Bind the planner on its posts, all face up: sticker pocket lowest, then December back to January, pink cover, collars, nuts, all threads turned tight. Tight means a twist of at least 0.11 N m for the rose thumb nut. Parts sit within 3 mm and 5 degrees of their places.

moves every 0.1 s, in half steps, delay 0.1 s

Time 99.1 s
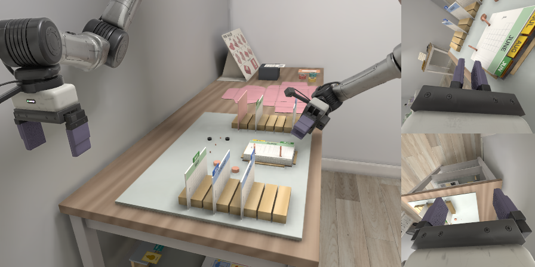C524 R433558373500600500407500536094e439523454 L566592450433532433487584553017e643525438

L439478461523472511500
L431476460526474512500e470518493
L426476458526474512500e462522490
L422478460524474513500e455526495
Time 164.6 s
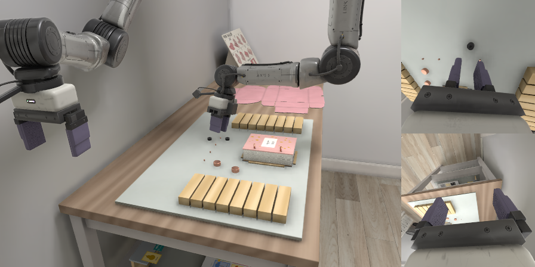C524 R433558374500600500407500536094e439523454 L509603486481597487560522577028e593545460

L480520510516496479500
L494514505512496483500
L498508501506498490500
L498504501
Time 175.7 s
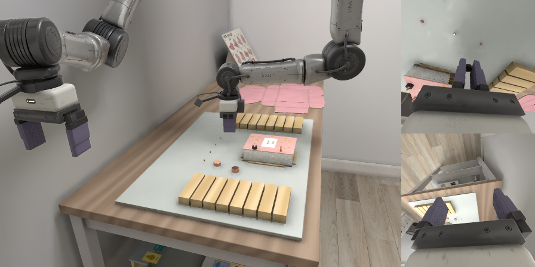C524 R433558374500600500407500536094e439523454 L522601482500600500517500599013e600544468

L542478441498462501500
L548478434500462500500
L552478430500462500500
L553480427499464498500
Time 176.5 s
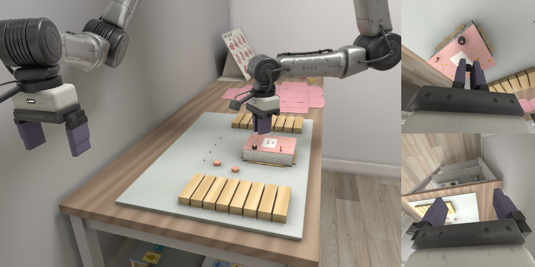C524 R433558373500600500407500536094e439523454 L543591453500600500460500592013e623539464

L539492448498464501500e530488492
L531496458497464499500
L522498472500468500500
L512500483500474500500
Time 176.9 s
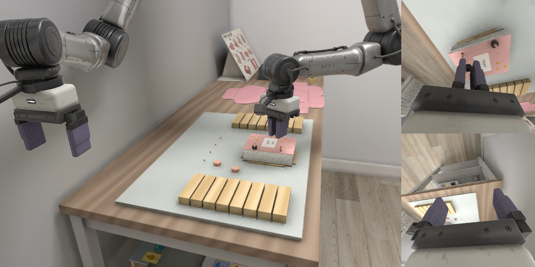C524 R433558373500600500407500536094e439523454 L551590442500600500436501577013e629536464

L506502490500480500500
L503510496500488500500
L500518500
L500514500500498500500
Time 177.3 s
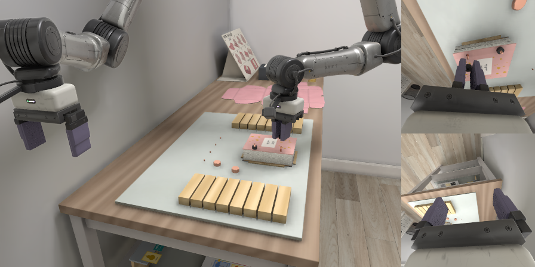C524 R433558373500600500407500536094e439523454 L552591441500600500427500568013e629536466

hold
hold
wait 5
L499508498
L501518497
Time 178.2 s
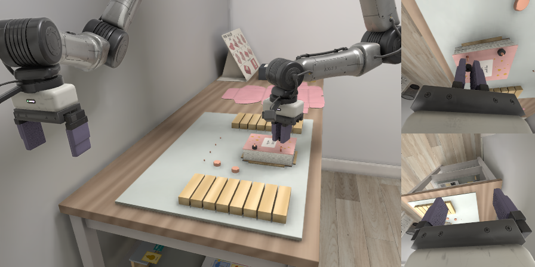C524 R433558373500600500407500536094e439523454 L552592441500600500427500568013e629536466

L501522497
L500520500
L500518500
L500514500
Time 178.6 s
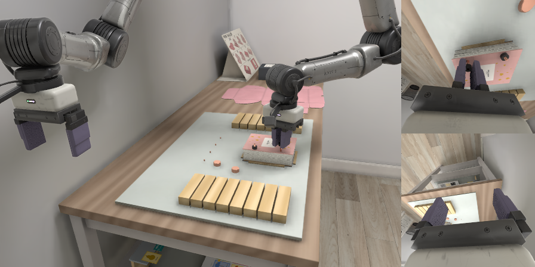C524 R433558373500600500407500536094e439523454 L552596440500600500427500568013e628536466

L500508500
L501504502
L502502499
hold
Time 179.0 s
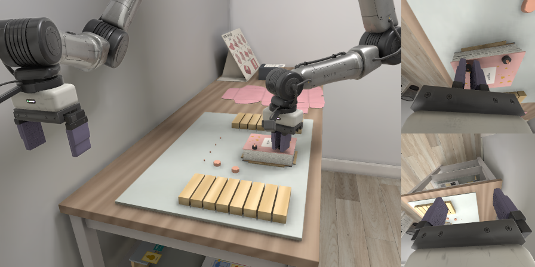C524 R433558373500600500407500536094e439523454 L552599440500600500427500568013e628536466

L499500498
hold
L498502501
L499502503
hold
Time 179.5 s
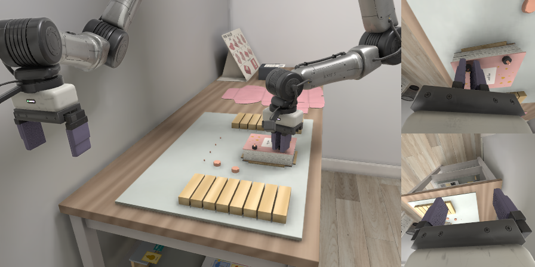C524 R433558373500600500407500536094e439523454 L552599440500600500427500568013e628536466

L501504502
L502506499
L502508499
L499506498
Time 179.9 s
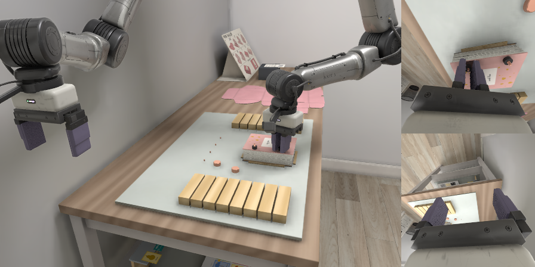C524 R433558373500600500407500536094e439523454 L552600440500600500427500568013e628536466

hold
L500500500
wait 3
L500500500500500500510
hold
hold
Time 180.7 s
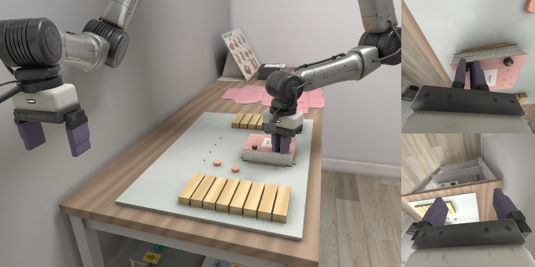C524 R433558373500600500407500536094e439523454 L552600440500600500427500568013e628537466

hold
hold
hold
L500490500500500500512
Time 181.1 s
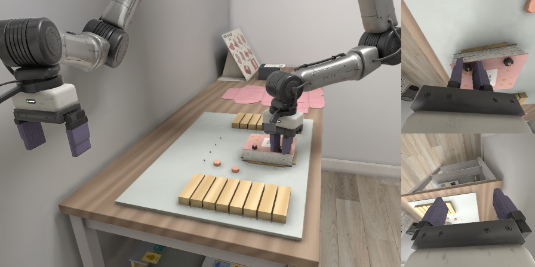C524 R433558373500600500407500536094e439523454 L552600440500600500427500568023e628537466

L500470500500498500500
L493460499500488500500
L483462497500474500500
L468470493500464500500
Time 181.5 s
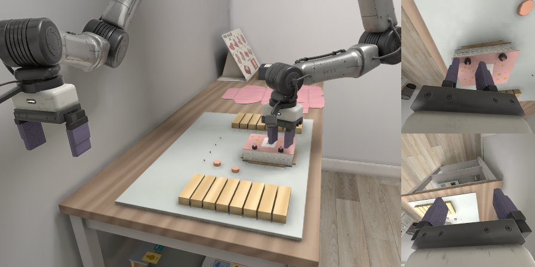C524 R433558373500600500407500536094e439523454 L551594440500600500422500563035e628536467

L454482492500462500500
L442496491500462500500
L434508488500462500500
L430518485500462500500
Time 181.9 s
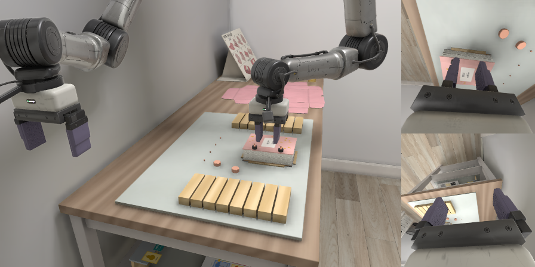C524 R433558373500600500407500536094e439523454 L540591438500600500408500538035e616540473

L430526485500462500500
L436534487498462501500
L441540489498462501500
L454542489500464500500
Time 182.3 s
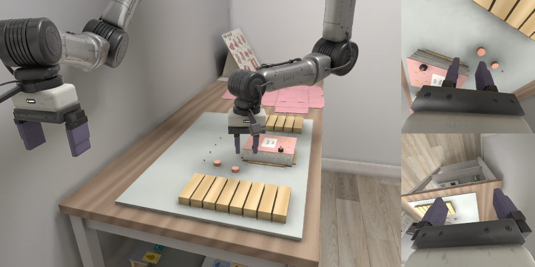C524 R433558373500600500407500536094e439523454 L526598435500600500400500510035e598543476

L468540493500470500500e458500501
L483532497500476500500
L495522498498484501500
L497512499498492501500
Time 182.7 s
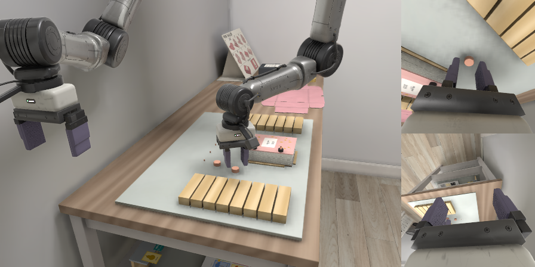C524 R433558373500600500407500536094e439523454 L519606434500600500401500488035e588543477

L500506500500496500500
hold
hold
hold
L500508500
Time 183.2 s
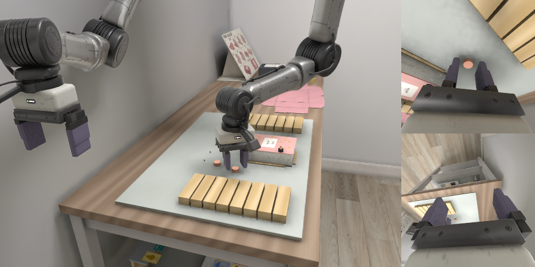C524 R433558373500600500407500536094e439523454 L519607434500600500401500485035e586543477

L499516498
L499518498
L499512498500500500465
L500508500
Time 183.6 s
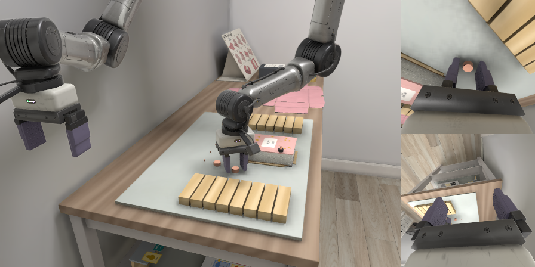C524 R433558373500600500407500536094e439523454 L519610434500600500401500485035e586544477

hold
hold
L500500500
hold
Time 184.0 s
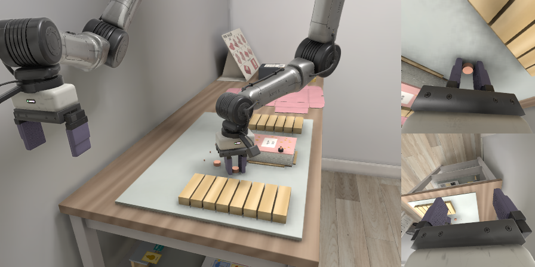C524 R433558373500600500407500536094e439523454 L519611433500600500401500485021e586544476

hold
hold
hold
L501484502500498500500
L504466503500492500500
